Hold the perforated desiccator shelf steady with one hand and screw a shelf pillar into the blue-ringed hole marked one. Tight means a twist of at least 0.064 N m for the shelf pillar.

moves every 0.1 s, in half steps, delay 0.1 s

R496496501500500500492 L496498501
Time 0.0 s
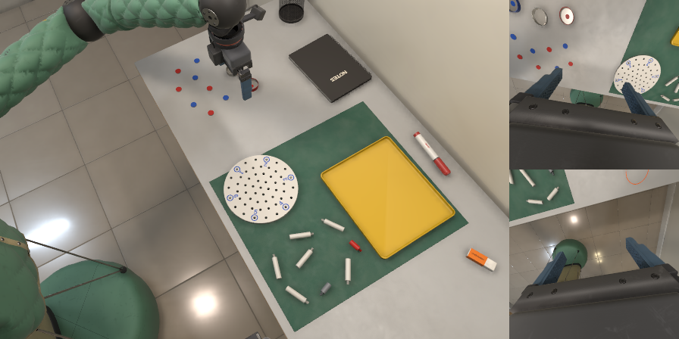C564 R496675241500600500549500413110e420623139 L476687398500600500549500413110e374684452

R507506512500494500500
R523522532500484500479
R539538551500474500500 L498498501
R551548566500466500500
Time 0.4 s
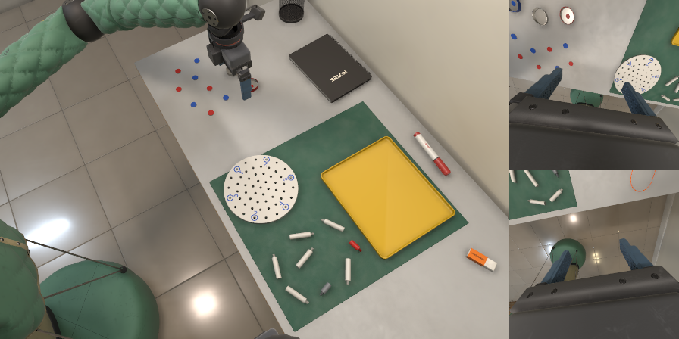C564 R500678245500600500556500417089e423621142 L476687398500600500549500413110e374684452

R559556576499460498487
R561560581501458497500
R562560583502456499487
R563560581502456499500
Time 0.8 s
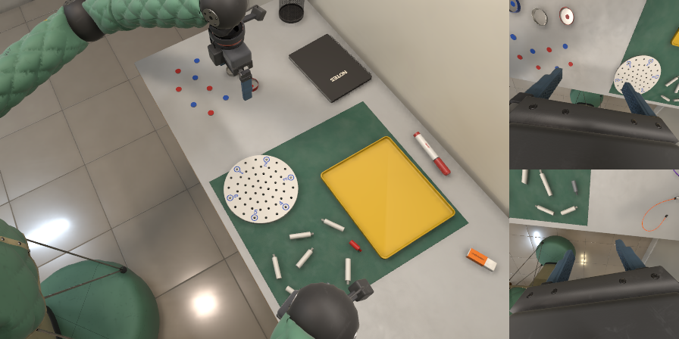C564 R515693264499600499580500440063e440616163 L476688398500600500549500413110e374684452

R564560583501458497487
R564560583501458497500 L497496499
R564560583502458499487
R563566581502458499500
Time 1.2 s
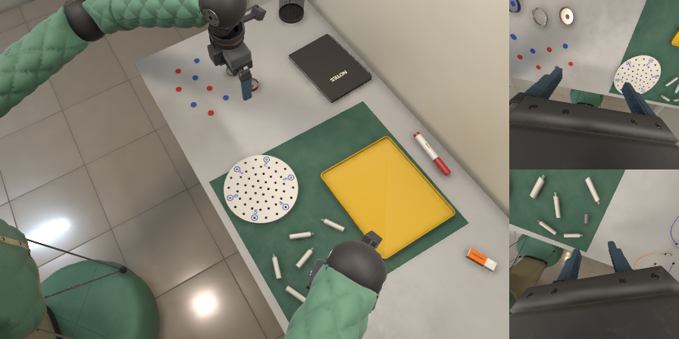C564 R527705280499600499594500465040e452617178 L476687398500600500549500413110e374684452

R552570568501464497495
R536576548501474497500
R520570529501484497500
R507554512
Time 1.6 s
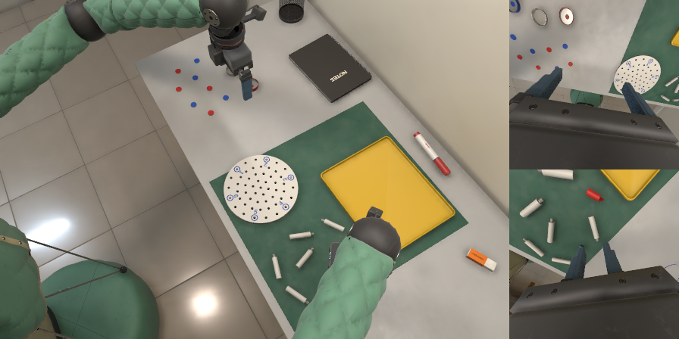C564 R537723293499600499599501488032e465625196 L476688398500600500549500413110e374684452

R501532502
R497512499
hold
L496498501
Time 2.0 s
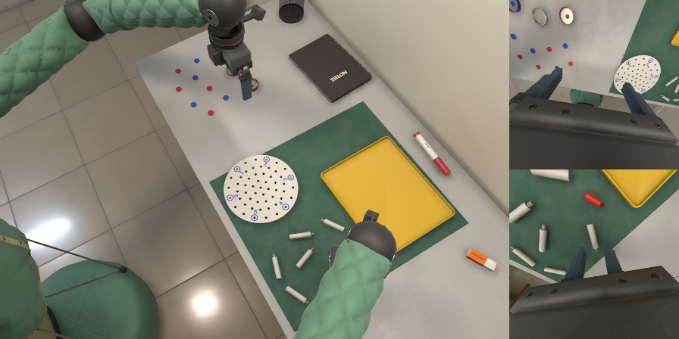C564 R538728293500600500599500489032e467627197 L476687398500600500549500413110e374684452

hold
R498496501
hold
R496492501
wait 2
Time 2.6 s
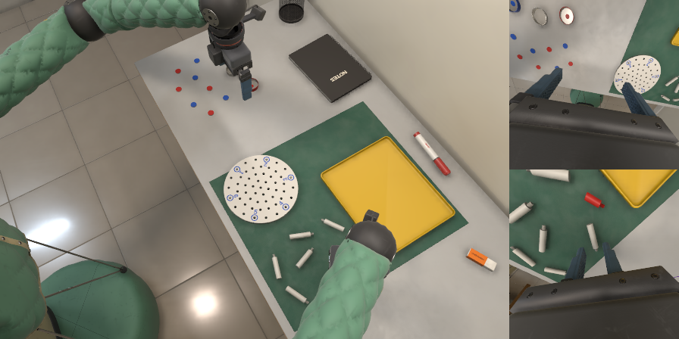C564 R538728293500600500599500488032e466627197 L476687398500600500549500413110e374684452

R496496500
hold
hold
R498506501500498500500
R498518501
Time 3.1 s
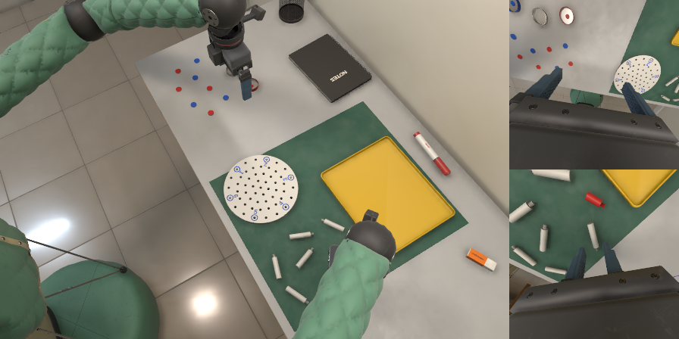C564 R537727293500600500599500488032e466627197 L476687398500600500549500413110e374684452

R500528500
R500530500
R497526499
R497516499
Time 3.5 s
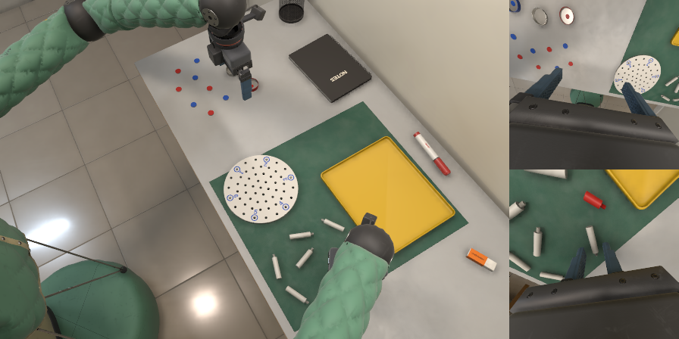C564 R538733293500600500599500489032e468629198 L476687398500600500549500413110e374684452

R498506501
R498500501
hold
R497498499500500500468
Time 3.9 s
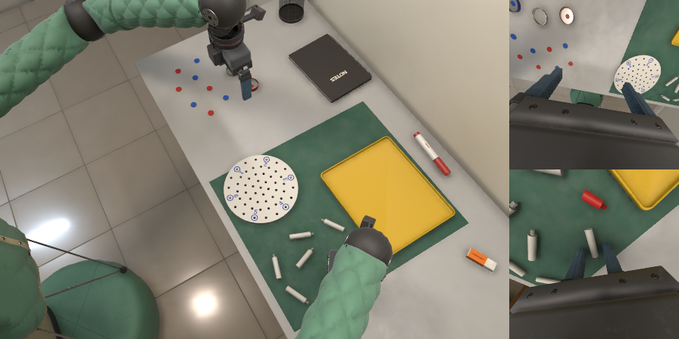C564 R538736293500600500599500489032e469630198 L476687398500600500549500413110e374684452

hold
hold
R496498501
hold
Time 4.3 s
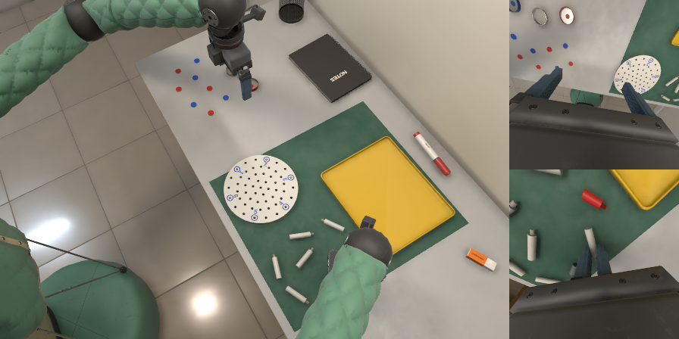C564 R538736293500600500599500489011e468630198 L476687398500600500549500413110e374684452

hold
R495470504 L496500495495502498495e502506499
R490444508503498501500 L492504490490502495486e494504507
R467428532510494503500e504498509 L489508487483504494500e483500513
R443434558517490506500e498498501 L489510483478506493478e479498517
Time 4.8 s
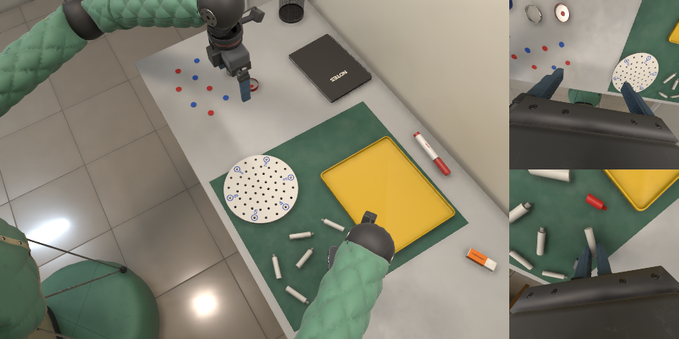C564 R537729295499600502600501490011e467628197 L475689397502600495548495413097e372684453

R426456580526486505500 L490512478475506490500e473504519
R417478590528484506500 L487514473472506489488e473514519
R411492596531484507500e515520511 L487516473470508488500e473532519
R411492598533484507500e520530512 L487518471467508487488
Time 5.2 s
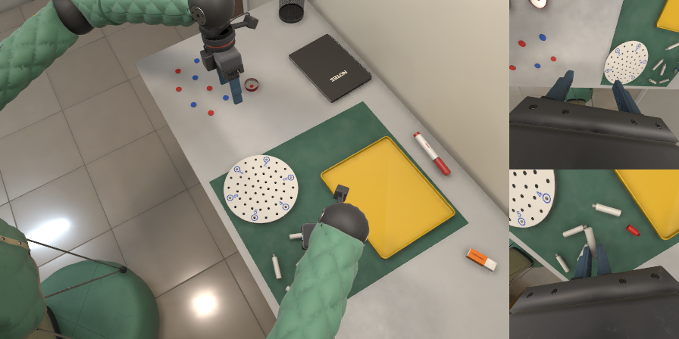C564 R519721314493597521600507503011e466628195 L473692391509596474542473413072e364685459

R411494596533484507500 L485518473467508487500
R412492594532484505500 L487516471469508486487
R411490596533484502500 L488516468471506485500
R409492597533486502500 L487520466469506486490
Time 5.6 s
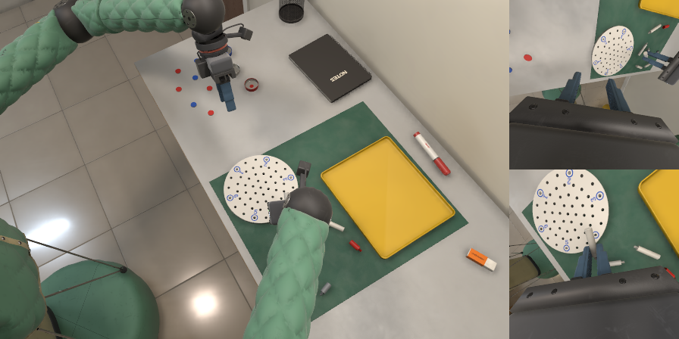C564 R502720332487591539599508515011e468632195 L471696385515588455534452419047e359695461

R410492595533486502500 L489522466472506487500
R412490594533486502500 L491524465473506487494
R420490587530488501500 L495526465479506489500
R429492577528490500500 L496526467484504493500
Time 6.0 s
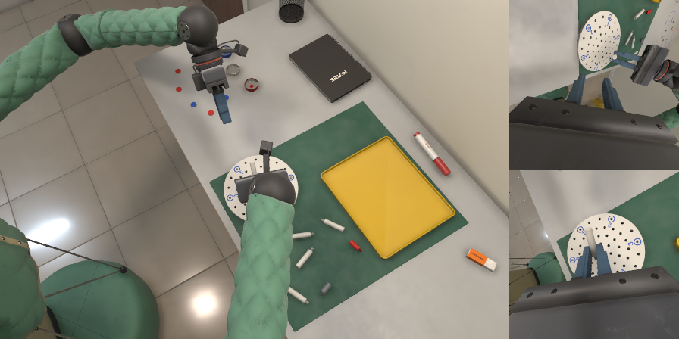C564 R484719351481580557596505526011e472637199 L470701378521575438525434429031e354709462

R443492558523492500500 L500522472490502495500
R458494542517494500500 L502518478
R478496521 L502516482497500499500
R492498507 L501510487e510508492
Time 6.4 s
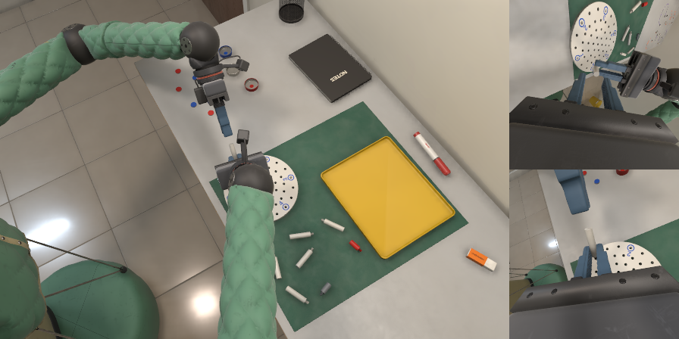C564 R473718363477571567595500532011e475642205 L470707372522571433522429433031e354717460

R496496501 L499504492e507502495
hold
hold
hold
hold
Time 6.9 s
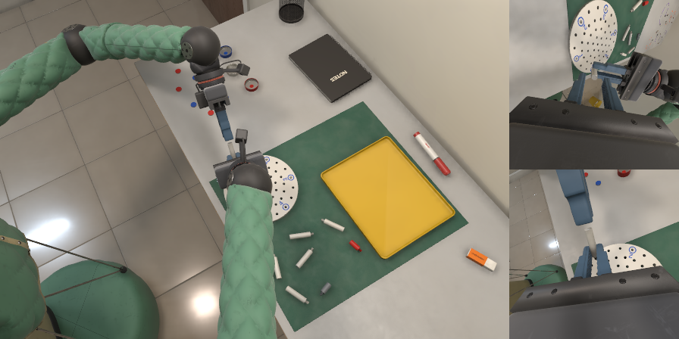C564 R473718363477571567595500532011e475642205 L470708371522571433522429433031e354717460

hold
L497496499
R497498499 L497494499
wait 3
L499506492
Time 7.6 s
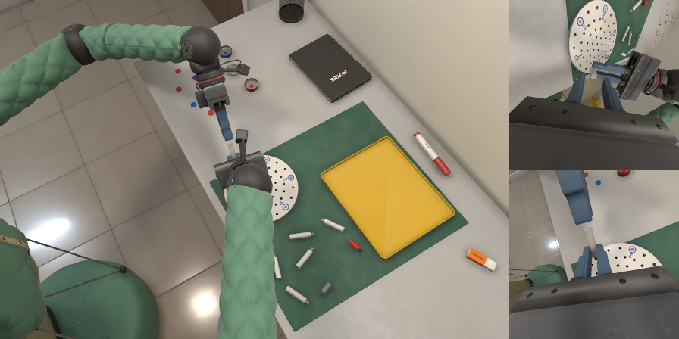C564 R473718363477571567595500532011e475642205 L471708371522571433522429433031e354716460

L501514485
L503520480
L504520477
L503518480
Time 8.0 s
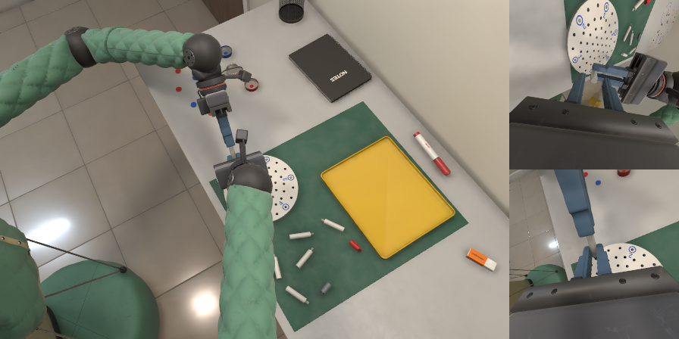C564 R473718363477571567595500532011e475642205 L471711367522571433522429433031e355718459

L501512487
L500506494
hold
hold
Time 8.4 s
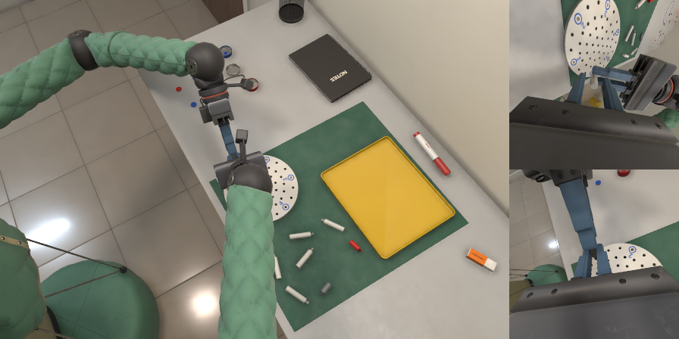C564 R473718363477571567595500532011e475642205 L472714365522571433522429433031e356720458

L498496501500498500469
hold
hold
hold
hold
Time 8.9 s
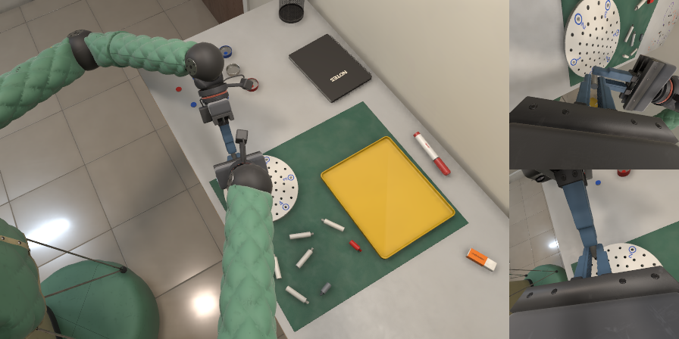C564 R473718363477571567595500532011e475642205 L472714365523571433523429433011e356720458

hold
hold
hold
R498498501500500500517
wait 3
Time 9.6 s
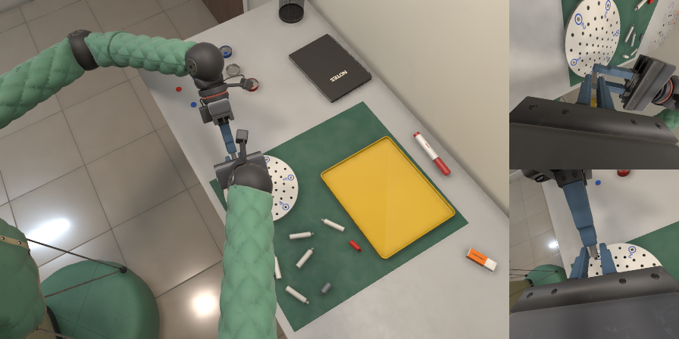C564 R473718363477571567595500532028e475642205 L472714365523571433523429433011e356720458

R500490489e502506499
R509480473e494494485
R527488460500500500487e494504474 L497498499506498504500
R549520453e504538471 L499502496513492512500
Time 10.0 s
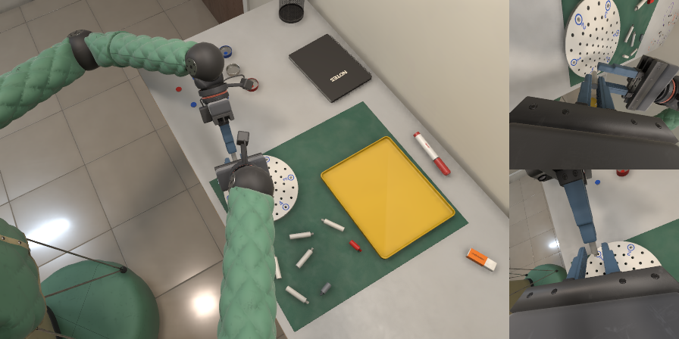C564 R475716359477571567595500532028e473640200 L472714365523571433523429433011e357719458

R559546458500498500481e511550485 L500506496523484521500
R555558470e512534504 L502508495530478529500
R536552482 L500508496536474531500
R518544491 L499508496539470530500
